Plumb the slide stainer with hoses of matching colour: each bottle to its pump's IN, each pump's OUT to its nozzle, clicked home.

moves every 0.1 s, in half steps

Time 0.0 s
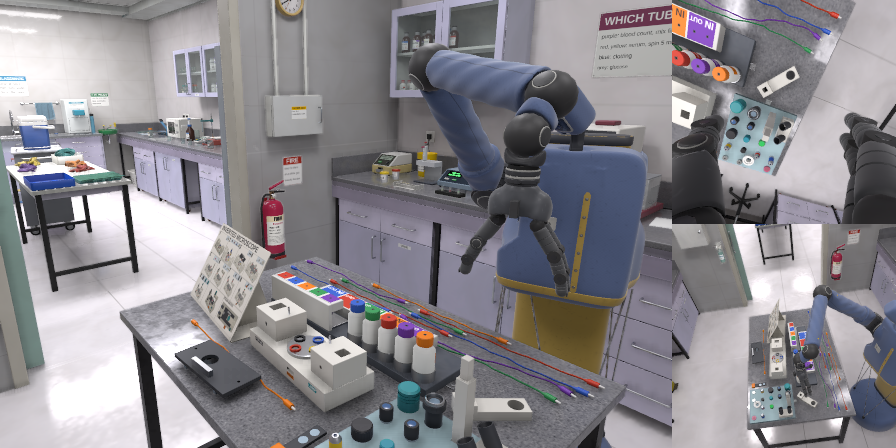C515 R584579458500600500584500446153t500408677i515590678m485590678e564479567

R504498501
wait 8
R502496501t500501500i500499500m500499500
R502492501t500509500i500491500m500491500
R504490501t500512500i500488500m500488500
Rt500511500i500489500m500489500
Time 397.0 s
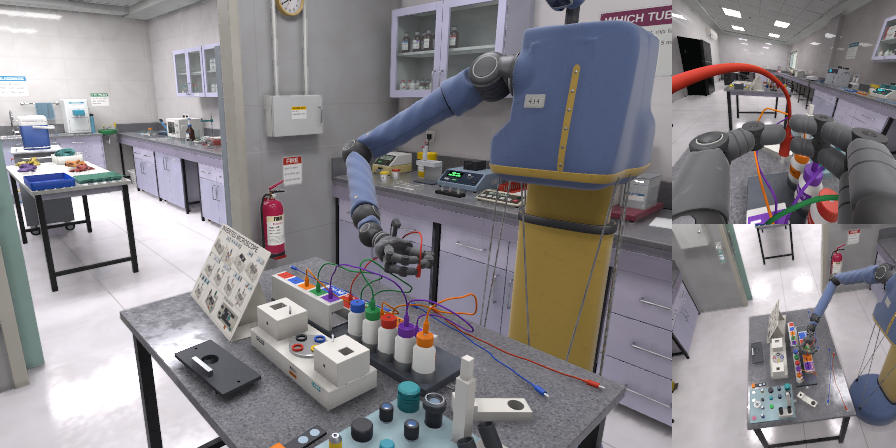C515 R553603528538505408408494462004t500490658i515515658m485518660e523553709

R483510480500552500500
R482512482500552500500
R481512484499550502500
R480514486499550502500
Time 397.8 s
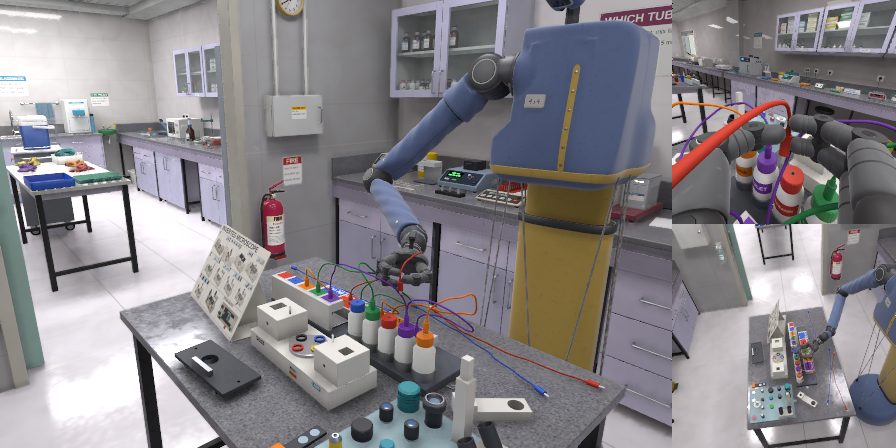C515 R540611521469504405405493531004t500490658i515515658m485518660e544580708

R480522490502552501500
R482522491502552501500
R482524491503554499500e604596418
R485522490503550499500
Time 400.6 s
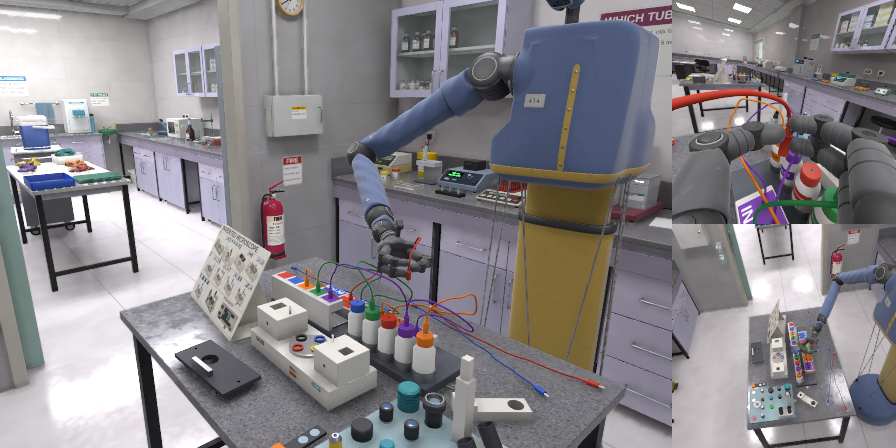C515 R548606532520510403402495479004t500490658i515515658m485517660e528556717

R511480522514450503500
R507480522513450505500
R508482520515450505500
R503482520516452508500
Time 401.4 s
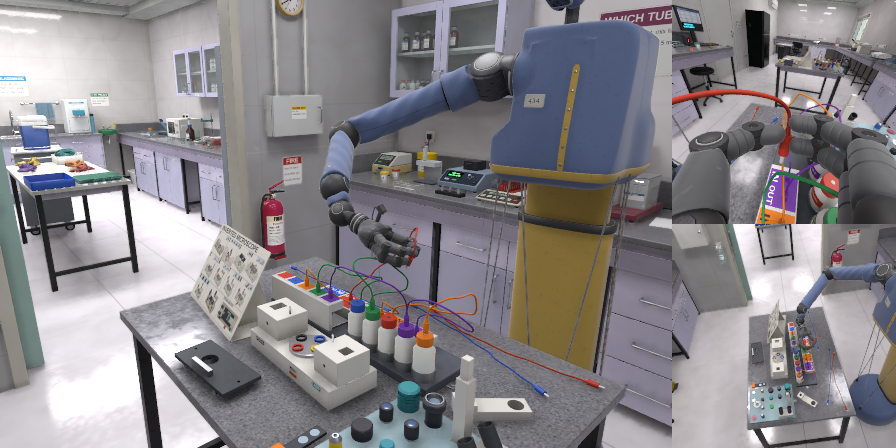C515 R551600541574530439438495422004t500490658i515515658m485517660e511535700

R501486516512456513500
R499488515511456514500
R500488513508456515500
R501488512508456515500
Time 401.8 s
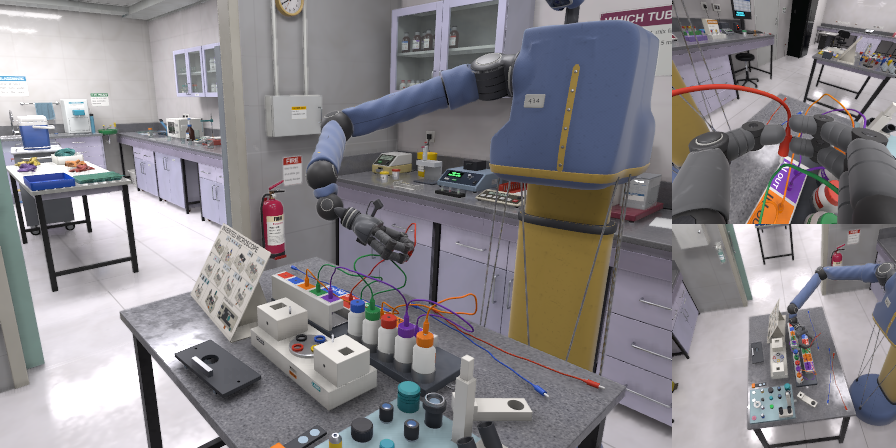C515 R550598545585540465464496407004t500490658i515515658m485517660e504525682

R500488513507454517500
R500488513506452519500
R500488513505452521500
R500488513505450521500
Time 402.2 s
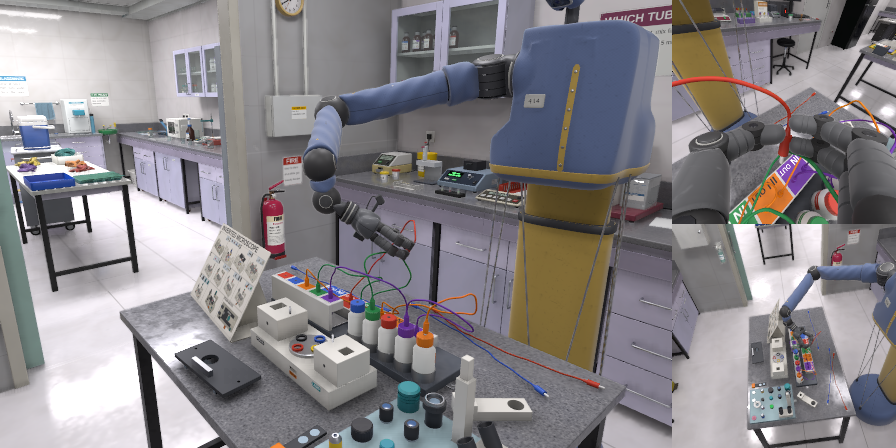C515 R550597548585552495497496400004t500490658i515515658m485517660e499512658

R500490513503450521500e499416360
R501492512501450521500e508408365
R501492512498450521500e516394371
R501492512495448522500e524384373
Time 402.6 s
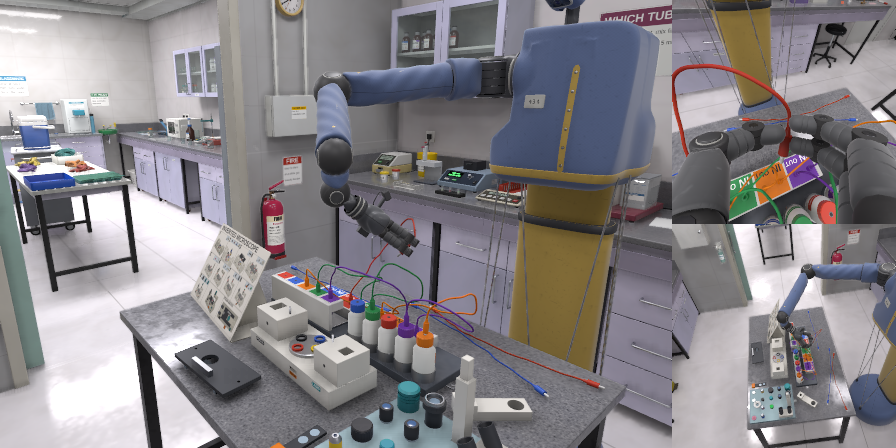C515 R549596551574563523532497405004t500490658i515515658m485517660e500493633

R502492510494448521500e534376376
R504494509493448523500e543384385
R505494507491448522500e549386395
R507496508487448520500e544410417
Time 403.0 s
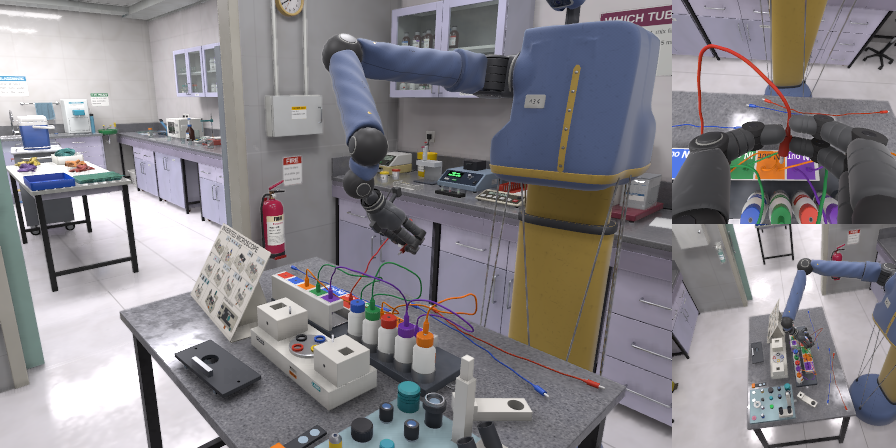C515 R549596553551575542565498424004t500490658i515515658m485517660e508468611

R509494505486454518500e535434444
R512494504486462515500e523456469
R512494504486476513500t500505497i500499500m500495498e506480496
R510492503489490512500e490500520
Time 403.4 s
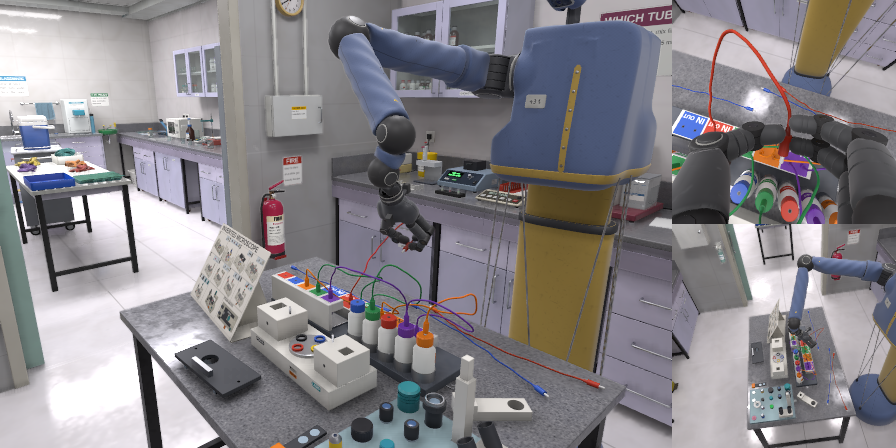C515 R550595554532584544581499441004t500490658i515515658m485517660e512457605

Rt500502499i500501501m500497499e492508516
R504496500496500503500
hold
hold
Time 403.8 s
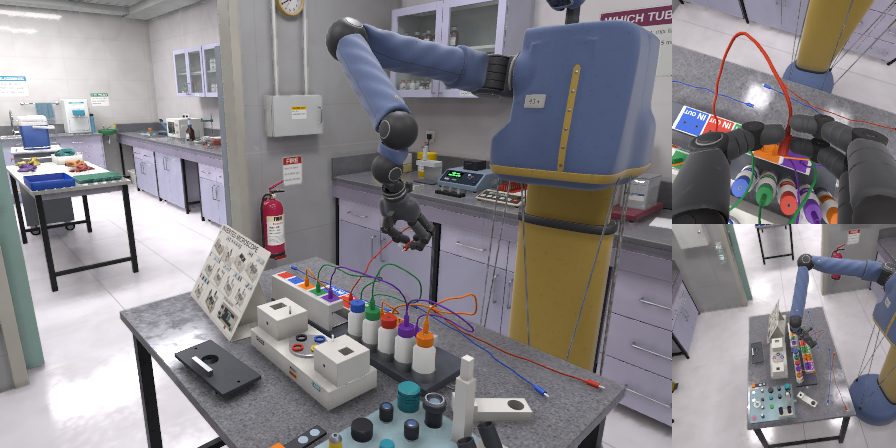C515 R550595554531585542581500442004t500490658i515516659m485517660e511458608

hold
hold
hold
R504498502
hold
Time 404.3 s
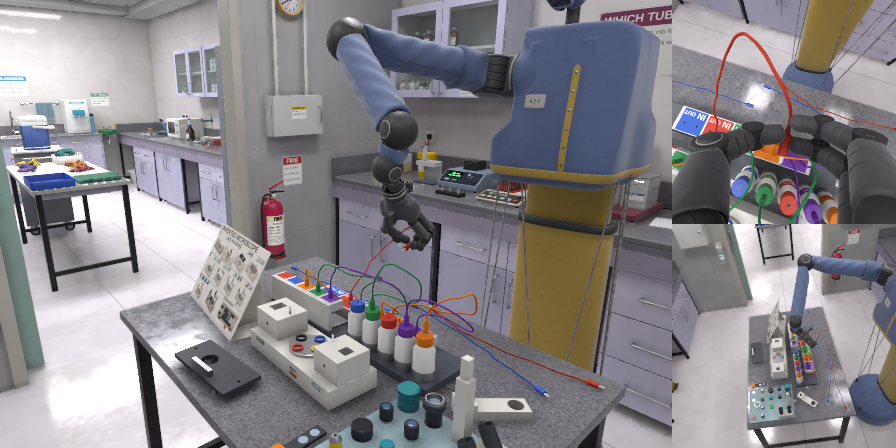C515 R550595554531585542581499442004t500490658i515516659m485517660e511458608

hold
hold
R502486501503500499500
R496474503505500496500
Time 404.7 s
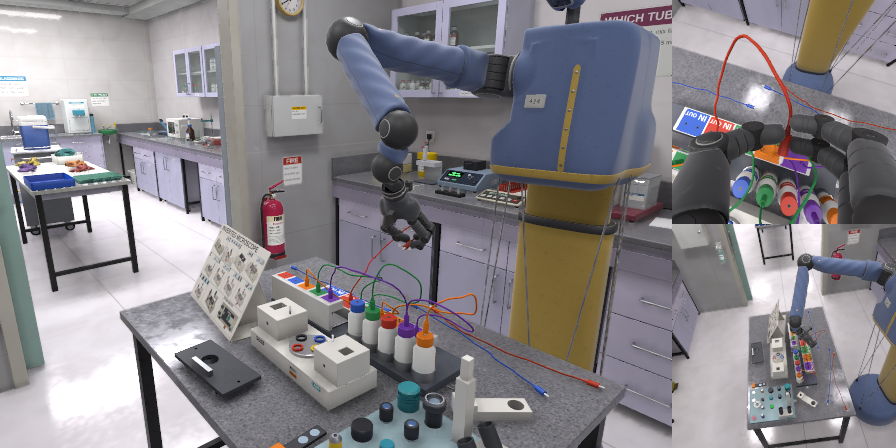C515 R550593554531585543581500442004t500490658i515516659m485517660e511458608

R491464500513502488500
R487460498522506482500e533484440
R486460493524520479500t500503498m500496499e534482443
R484464492523536478500t500504498i500499500e517492471
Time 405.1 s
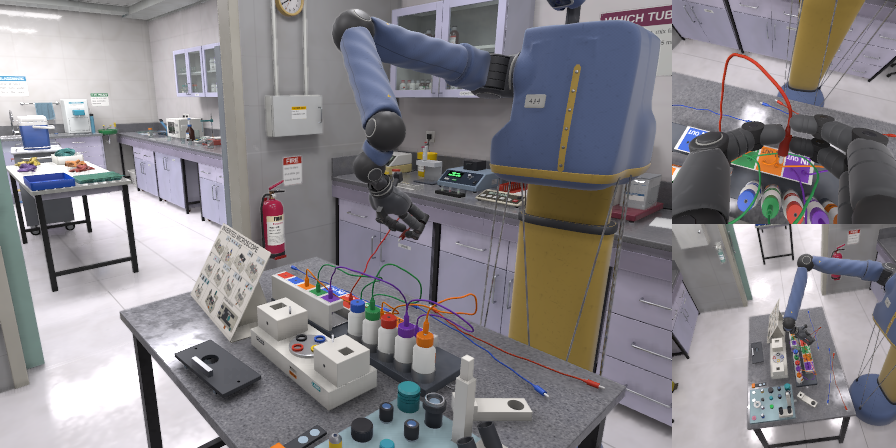C515 R547585554547573550574498433004t500490658i515516659m485517660e515454601

R483468498520542479500t500505497i500499499m500495498e503504495
R479468501517544480500i500498499e490518511
R481472502514544478500t500506496i500498499m500493497e484520523
R483472498512544477500i500498499e477522536
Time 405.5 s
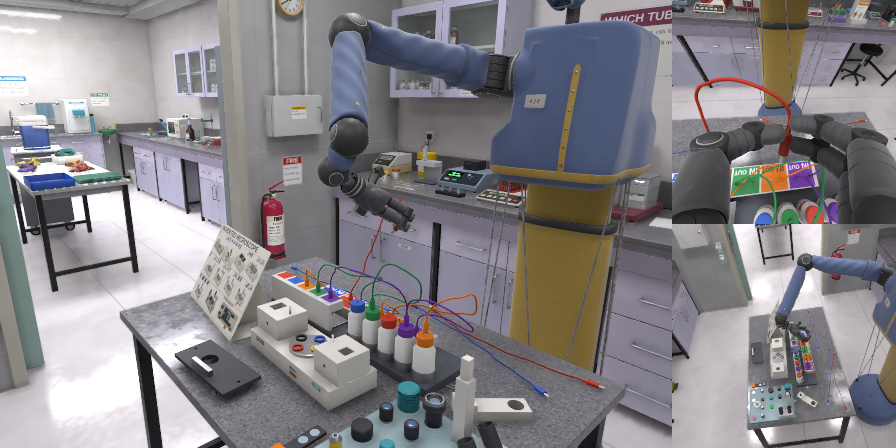C515 R543579553572558537548496412004t500490658i515515658m485517660e513455605

R484474496509544478500
R484476496506544479500i500498499
R485480499505544478500
R485482499503542477500
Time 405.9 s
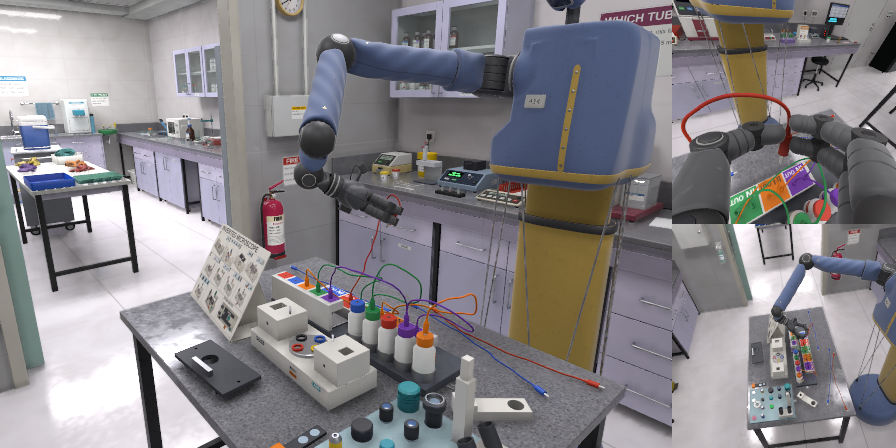C515 R539574551589544514518495402004t500490658i515515658m485517660e503467625

R487482500500540478500e462590622
R489482499498540481500e472598638
R490484497497540483500e478604644
R488486496496540482500e494602643
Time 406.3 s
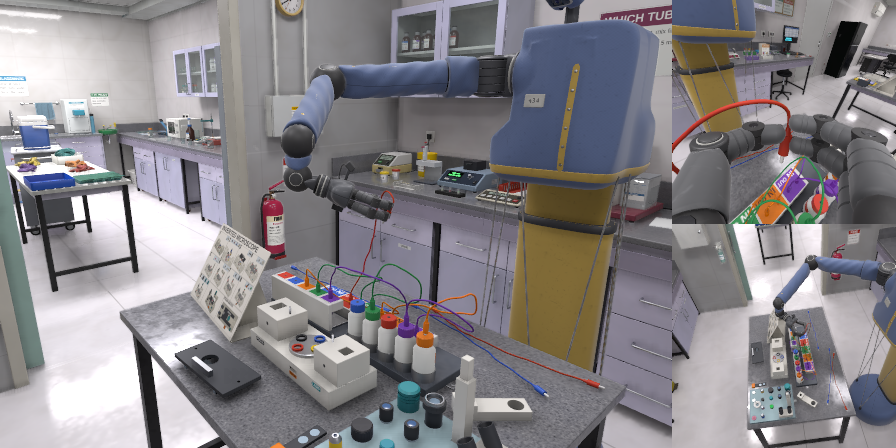C515 R536570550594531488489494401003t500490658i515515658m485517660e497486654

R488488496496542482500e503596648
R487486495495542484500e515586642
R489488495492542485500e520578633
R492490494491542487500e528568626
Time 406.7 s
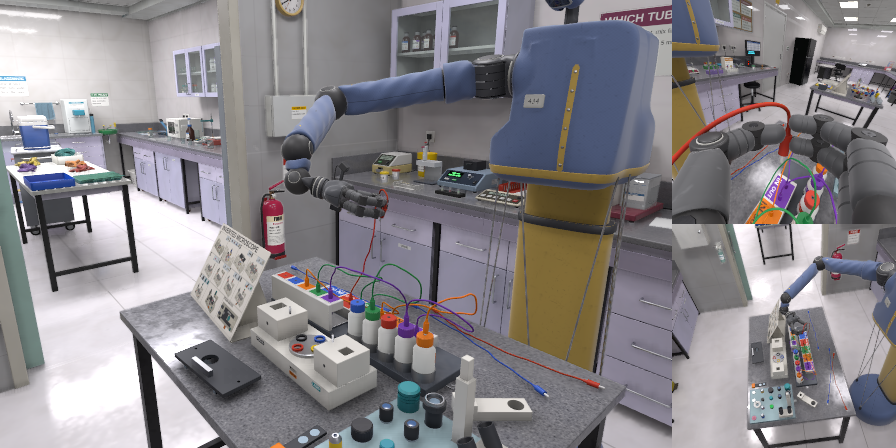C515 R532568548590519461461494408003t500490658i515515658m485517660e499503683

R492490494490542488500e532556617
R492490494490542488500e532544604
R493492492490540488500
R496494491491542491500
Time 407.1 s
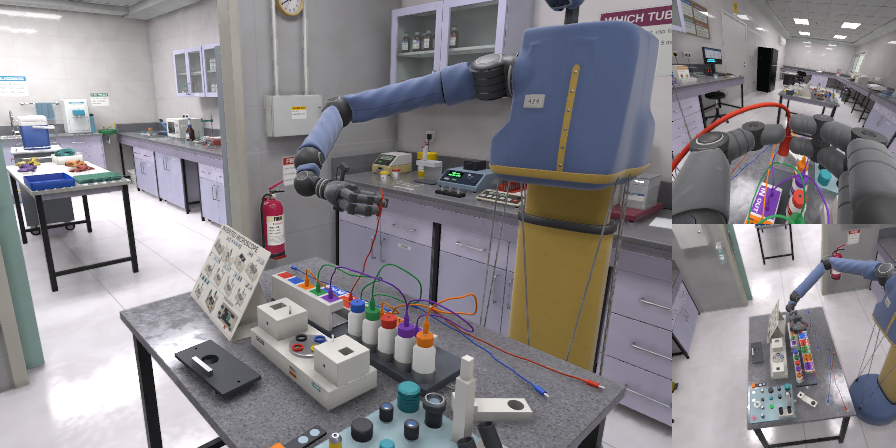C515 R530566546577510437437492423003t500490658i515515658m485517660e505512704

R497498489490546493500
R497498489491548495500
R499500488495550497500
R500504487497552501500
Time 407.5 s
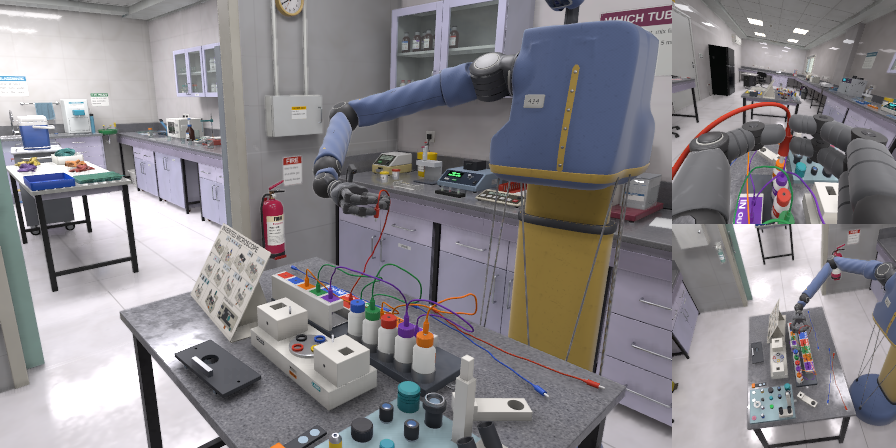C515 R528567544551506414415491449003t500490658i515515658m485517660e512518719

R501506485497550501500e520508540
R505508482497550501500e516512526
R506514480499550502500
R507520481499550502500
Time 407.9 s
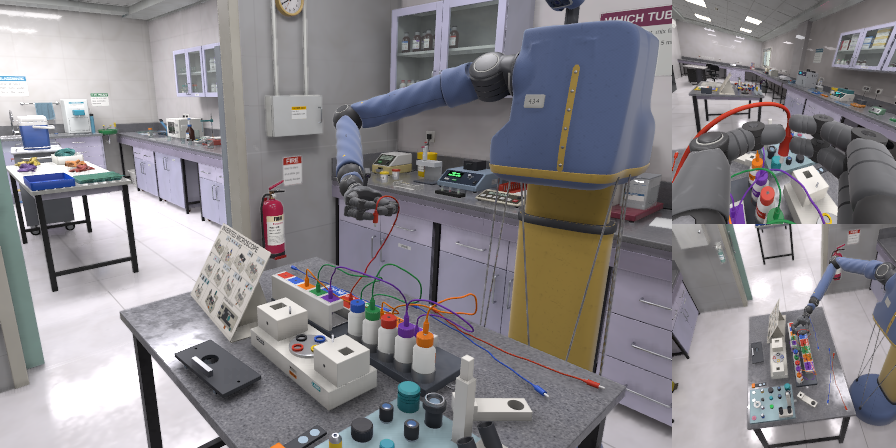C515 R526570539518505402402490481003t500490658i515515658m485517660e515521725

R510522480499550502500
R512526477499550502500
R514530476499550502500
R515534474499550502500e517594448
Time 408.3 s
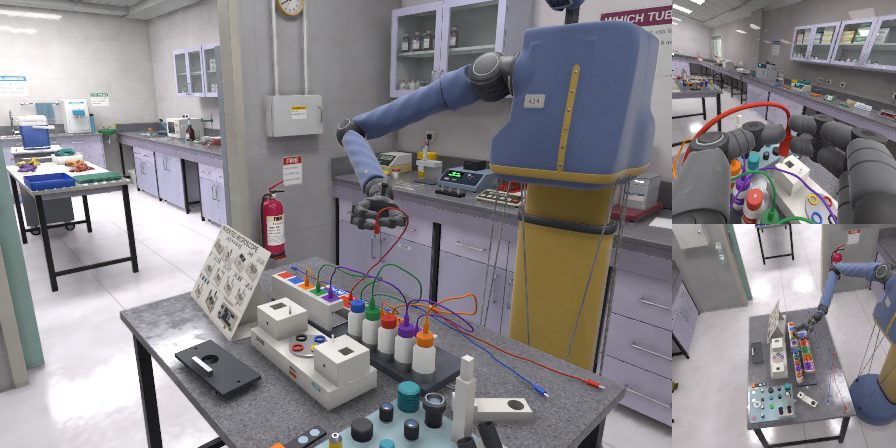C515 R527576535483505402402488516003t500490658i515515658m485517660e518534721

R518540473502550501500
R521544472502548501500
R522546475502544501500
R519548476502542501500
